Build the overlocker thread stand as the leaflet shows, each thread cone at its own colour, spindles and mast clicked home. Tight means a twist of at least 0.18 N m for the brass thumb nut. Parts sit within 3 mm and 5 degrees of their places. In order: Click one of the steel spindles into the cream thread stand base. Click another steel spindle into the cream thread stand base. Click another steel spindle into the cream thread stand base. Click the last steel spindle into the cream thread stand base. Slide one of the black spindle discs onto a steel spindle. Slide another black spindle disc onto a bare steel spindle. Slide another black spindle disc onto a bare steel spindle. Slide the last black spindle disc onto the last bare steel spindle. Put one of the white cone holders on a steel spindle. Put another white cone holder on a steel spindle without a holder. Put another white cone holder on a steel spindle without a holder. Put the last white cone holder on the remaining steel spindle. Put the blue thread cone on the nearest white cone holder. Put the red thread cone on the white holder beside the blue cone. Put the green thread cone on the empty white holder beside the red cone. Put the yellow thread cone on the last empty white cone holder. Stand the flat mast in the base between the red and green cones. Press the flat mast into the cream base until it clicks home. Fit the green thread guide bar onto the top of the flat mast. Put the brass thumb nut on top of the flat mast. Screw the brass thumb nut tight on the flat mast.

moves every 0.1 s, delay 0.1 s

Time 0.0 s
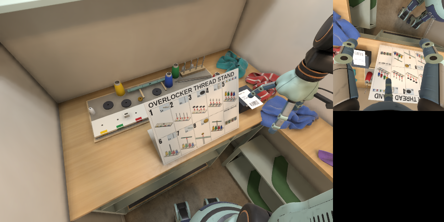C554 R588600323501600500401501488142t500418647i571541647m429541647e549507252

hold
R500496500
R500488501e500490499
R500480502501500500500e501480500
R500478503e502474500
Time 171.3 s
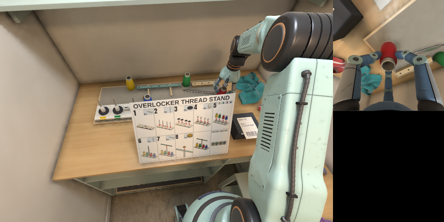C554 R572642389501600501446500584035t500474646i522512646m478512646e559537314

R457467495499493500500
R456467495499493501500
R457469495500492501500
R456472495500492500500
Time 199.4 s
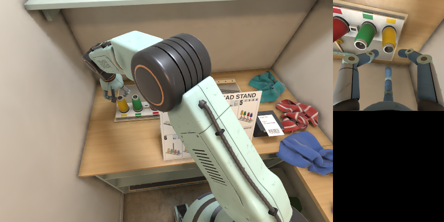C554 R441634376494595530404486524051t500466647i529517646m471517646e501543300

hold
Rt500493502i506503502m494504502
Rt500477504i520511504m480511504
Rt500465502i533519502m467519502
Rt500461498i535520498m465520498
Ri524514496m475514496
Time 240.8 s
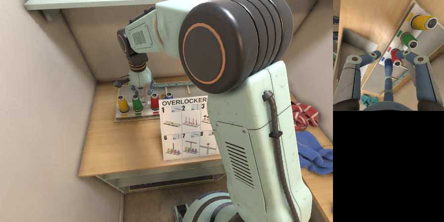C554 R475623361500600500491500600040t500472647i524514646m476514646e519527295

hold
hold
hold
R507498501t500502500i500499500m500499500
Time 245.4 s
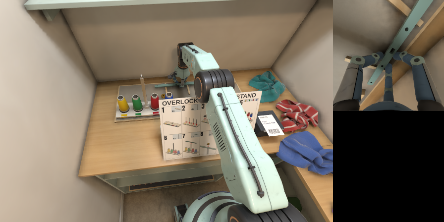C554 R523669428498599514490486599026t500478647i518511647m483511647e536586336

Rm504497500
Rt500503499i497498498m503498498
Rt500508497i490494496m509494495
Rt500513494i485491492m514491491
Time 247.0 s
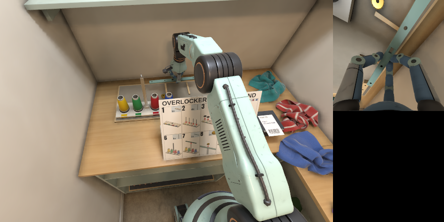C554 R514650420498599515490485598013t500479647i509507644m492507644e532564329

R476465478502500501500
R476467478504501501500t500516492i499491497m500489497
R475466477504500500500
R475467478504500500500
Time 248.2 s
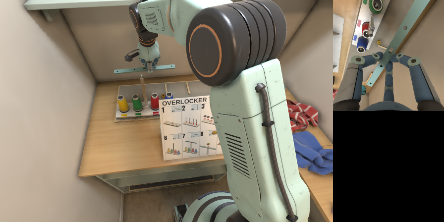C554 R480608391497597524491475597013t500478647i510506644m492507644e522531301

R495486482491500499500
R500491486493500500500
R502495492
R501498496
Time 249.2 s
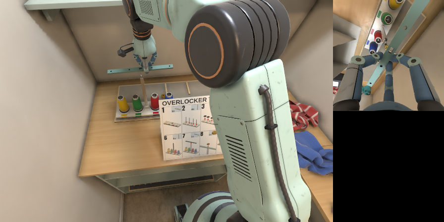C554 R479603384498599515491485598013t500478647i510506644m492507644e522530300

R500501499498500500500
R500501499497500500500
R500501498497500500500
R500502498496500500500
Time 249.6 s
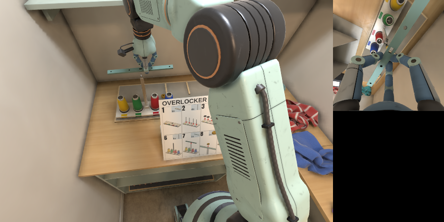C554 R479604383498599511491489599013t500478647i510506644m492507644e521531301

R500502498495500500500
R501502498495500500500
R500501498496500500500
R500502498496500500500
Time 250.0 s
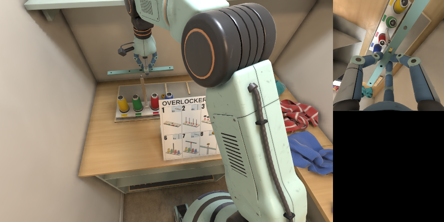C554 R479604382498600504491496599013t500478647i510506644m492507644e521534304

R500502498496500500500
R500502499
R501502499498500500500
R501502499
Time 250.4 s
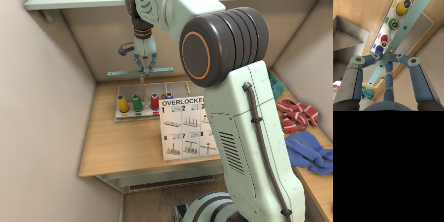C554 R479605382498600500491500600013t500478647i510506644m492507644e520535305

R500503500
R500503500
R500502500
R500502500
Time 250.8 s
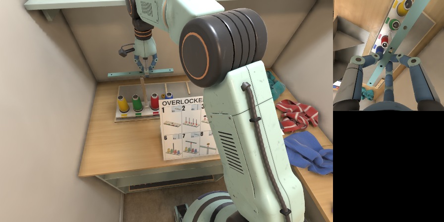C554 R479606382498600499491500600013t500478647i510506644m492507644e520536306

R500503500
R500503500
R500503500
R500502500
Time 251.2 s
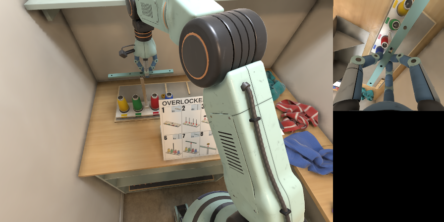C554 R479608382498600500491500600013t500478647i510506644m492507644e520536306

R500501500
hold
hold
R500503500
R500505500
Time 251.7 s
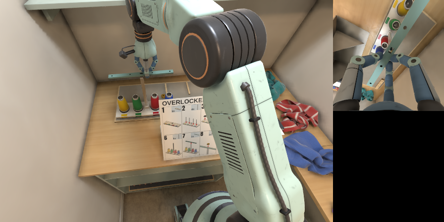C554 R479609382498600499491500600013t500478647i510506644m492507644e520536306

R500505500
R500504500
R500503500
R499502500
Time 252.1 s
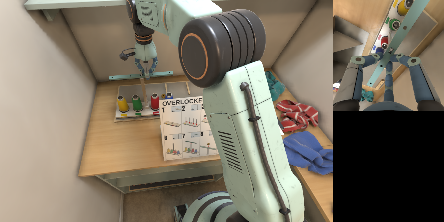C554 R479610382498600499491500600013t500478647i510506644m492507644e520536306

hold
R499502500
R499503500
R500503500
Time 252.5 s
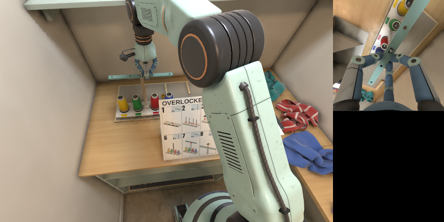C554 R479611382498600499491500600013t500478647i510506644m492507644e520536306

R500502500
R500502500
hold
hold
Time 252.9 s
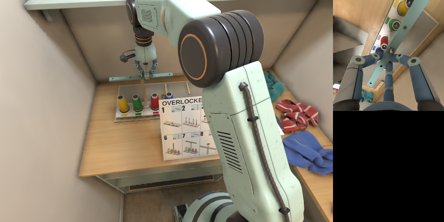C554 R479612382498600499491500600013t500478647i510506644m492507644e520536306

hold
R500501500t500509496i500496499m500496499
Rt500501500i499500500m501500500
R500500500t500498500i502501500m498501500
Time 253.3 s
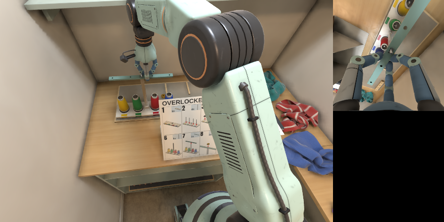C554 R479612382498600499491500600014t500477647i509507644m492507644e520536306

R500498500t500496500i504502500m496502500
R500495500t500492499i512505501m487505501
R500492499t500492499i514506502m486506502
R500486498t500498500i510505502
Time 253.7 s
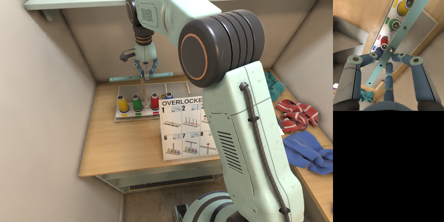C554 R479610381498600500491500600033t500470647i518511645m482512645e520536306

R500480497t500502500i505503502
R500480497i502501501m497501501
R500484498
R500490499
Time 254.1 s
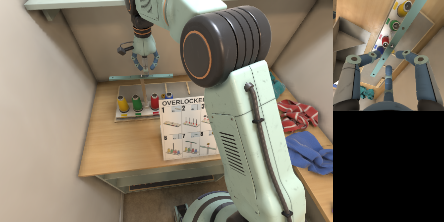C554 R479602380498600500491500600039t500472647i524514646m477514646e520534304

R500495500
hold
hold
hold
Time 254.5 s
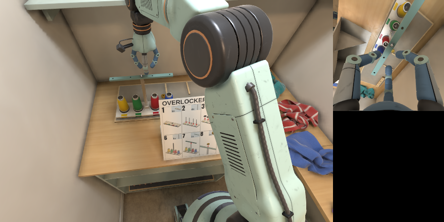C554 R479601380498600500491500600040t500472647i524514646m476514646e520534304

hold
hold
hold
hold
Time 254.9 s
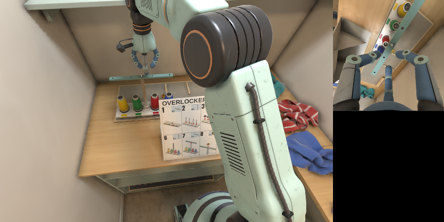C554 R479601380498600499491500600040t500472647i524514646m476514646e520534304

hold
hold
Rt500494502i506503502m494503502
Rt500477505i521512505m480511505
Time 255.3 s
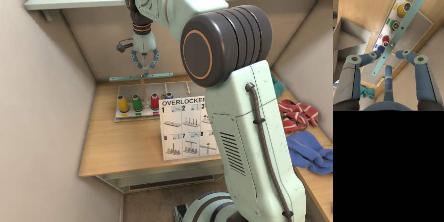C554 R479601380498600499491500600042t500471647i525514647m475515647e520534304

Rt500463503i536521503m464520503
Rt500458498i540523498m460523498
Rt500471496i529517495m471517495
Rt500481496
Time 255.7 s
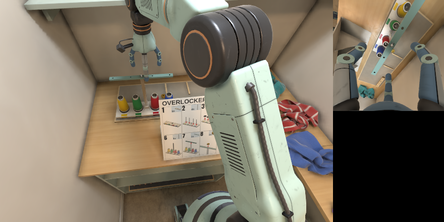C554 R479601380498600499491500600133t500426648i565538649m435538649e520534304

hold
hold
Rt500499500
hold
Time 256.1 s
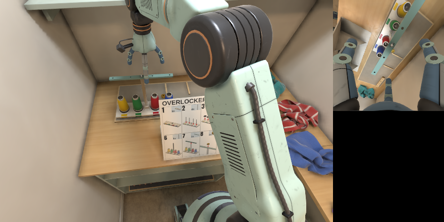C554 R479601380498600499491500600142t500417647i571541646m430541647e520534304

Rm499500500
R500499499t500505500i496497500m504497500
R501497494t500512500i489494500m511494500
R502494487500501500500t500511500i490494500
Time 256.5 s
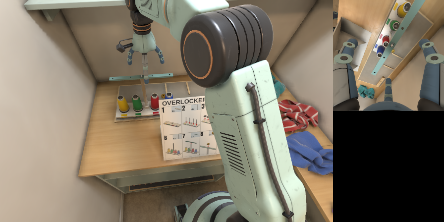C554 R479601379498600499491500600136t500423647i566538647m434538647e521533303

R504489479500504500500t500510500i490494500m510495500
R507487474500506500500t500507500i490494500m510494500
R519494479500507499500t500506500i490494500m510494500
R531505491499509499500t500505500i490494500m510494500
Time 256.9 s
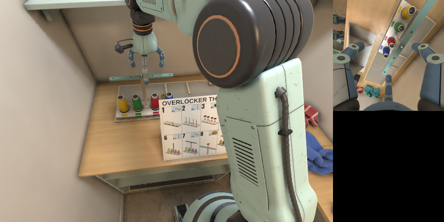C554 R484597370498600500499500600109t500435647i553530647m447531647e525525295

R535514507499510499500t500506500i490494500m510494500
R532520519499510499500t500507500i490494500m510494500
R531524525499511499500t500508500i490494499m510494499
R531524526499512499500t500509499i490494494m510494494
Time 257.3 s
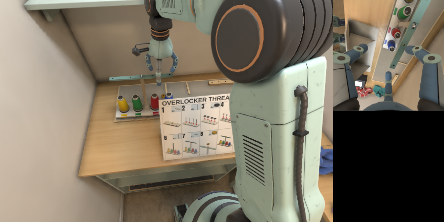C554 R498605376499600499515501599086t500443647i541524647m459524647e530526298

R532524524500513499500t500509499i489494490m510494490
R532523523500513499500t500509499i489494487m511494487
R534523521500512499500t500512495i490495491m510494491
R535524520500512499500t500512492i492496495m508495495
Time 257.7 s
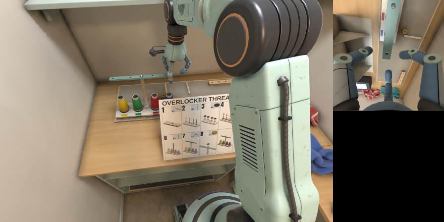C554 R513615386500600498534502594056t500455645i527516634m473516634e534531306

R535523518500513499500t500512490i497498499m503498499
R537523516500513498500t500513491i497498500m503498500
R537523516500512498500t500510494
R535523516500512499500t500504499i498499499m502499499
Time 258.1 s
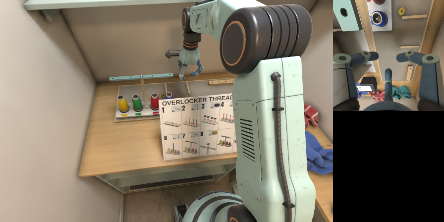C554 R529625393501600497551502586038t500471634i523513633m477513633e540537313

R530528516499513499500t500497502i495497497m505497497
R522533516499512499500t500497500i500500499m500500499
R502535513500511499500t500501498i501501501m499501501
R481533509500510499500
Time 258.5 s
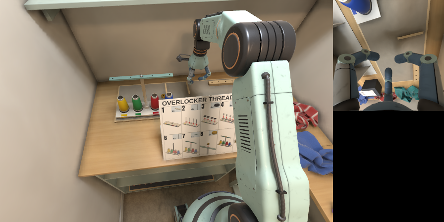C554 R537639400501600495566503575037t500470634i521512632m479512632e543547321

R467529506500510498500t500504499
R462526503500510498500
R460524502501508499500
R460524502501506500500
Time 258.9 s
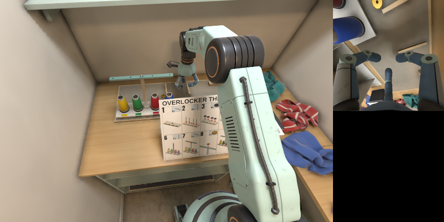C554 R522651402503600495576501565036t500474633i522513633m478513633e535557326

R461523501500504500500
R460523501
R465521502
R471518501
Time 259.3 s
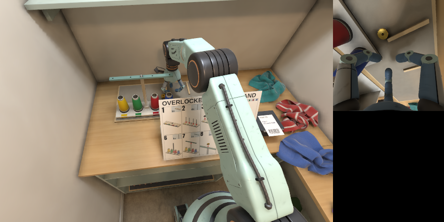C554 R505661403503600495578501562036t500474633i522513633m478513633e526567329

R478513500
R484509500
R490506501
R495503501
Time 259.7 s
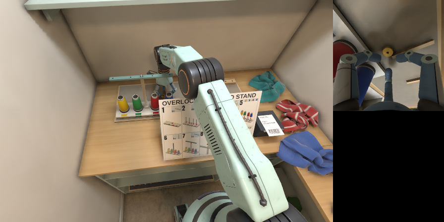C554 R497665403503600495578501562036t500474633i522513633m478513633e522573329

hold
hold
hold
R499506499
R498512499
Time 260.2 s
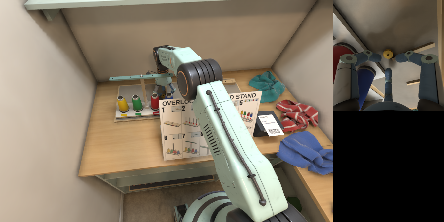C554 R497666403502600495578501562036t500474633i522513633m478513633e521574330

R497516499
R498516499500500501500
R499512499
R500507500
